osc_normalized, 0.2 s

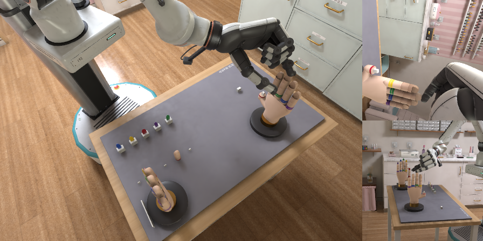R 839 163 974, 88 -13 -45, 18 98 7, 30, tips 21 32 177, 20 104 178, 9 62 105, -14 57 93, -30 55 85. Base. Camera 885 -256 1373, -38 37 -85, 79 61 -8

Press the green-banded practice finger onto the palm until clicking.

[0.024, 0.020, 0.142, 0.000, 0.000, 0.000, 0.60, 0.000, 0.000, 0.000, 0.003, -0.008, 0.000, 0.000, 0.000, 0.000, 0.000, 0.000, 0.000, 0.000, 0.000, 0.000, 0.000, 0.000, 0.000]
